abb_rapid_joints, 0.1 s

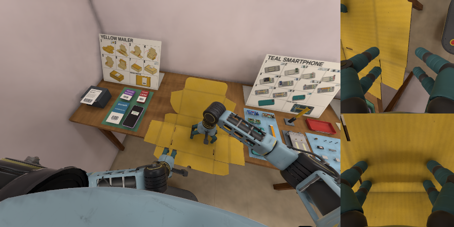R joints 44 28 -68 95 51 -89 -30, 436 -89 13, 0 0 -100, 3 100 0, 91, tips 19 -53 131, 19 53 131, -19 53 131, -19 -53 131. L joints 1 33 -70 132 -16 -88 71, 277 55 23, 49 -9 -87, -87 2 -50, 54, tips 19 35 131, 19 -35 131, -19 -35 131, -19 36 131. Torso joints 743. Base. Head 12 55. Camera 126 23 629, 56 11 -82, 21 -98 0
T_ROB_R: MoveAbsJ [44.4,28.4,-68.5,94.6,50.8,-89.0,-29.5], vmax, fine, tool0;
T_ROB_R: g_MoveTo 90.6;
T_ROB_R: Set_thumb [18.6,-53.4,130.7];
T_ROB_R: Set_index [18.6,53.4,130.8];
T_ROB_R: Set_middle [-18.6,53.4,130.8];
T_ROB_R: Set_ring [-18.6,-53.4,130.7];
T_ROB_L: MoveAbsJ [0.8,32.6,-70.4,132.2,-15.9,-87.9,70.9], vmax, fine, tool0;
T_ROB_L: g_MoveTo 54.1;
T_ROB_L: Set_thumb [18.5,35.1,131.0];
T_ROB_L: Set_index [18.6,-35.2,130.9];
T_ROB_L: Set_middle [-18.6,-35.4,130.6];
T_ROB_L: Set_ring [-18.6,35.6,130.9];
Set_torso [742.7];
Set_base [0.0,0.0,0.0];
Set_head [12.0,55.0];

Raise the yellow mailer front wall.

T_ROB_R: MoveAbsJ [43.7,28.2,-69.0,93.5,50.0,-87.5,-29.8], vmax, fine, tool0;
T_ROB_R: g_MoveTo 89.1;
T_ROB_R: Set_thumb [19.3,-52.4,130.9];
T_ROB_R: Set_index [18.6,52.8,131.4];
T_ROB_R: Set_middle [-18.6,53.3,131.0];
T_ROB_R: Set_ring [-18.6,-51.5,131.4];
T_ROB_L: MoveAbsJ [2.6,30.7,-69.3,127.7,-14.2,-85.6,69.8], vmax, fine, tool0;
T_ROB_L: g_MoveTo 53.9;
T_ROB_L: Set_thumb [18.6,35.6,130.9];
T_ROB_L: Set_index [18.6,-35.9,130.8];
T_ROB_L: Set_middle [-18.6,-35.6,130.7];
T_ROB_L: Set_ring [-18.6,35.8,130.9];
Set_torso [741.8];
Set_base [0.1,0.2,0.0];
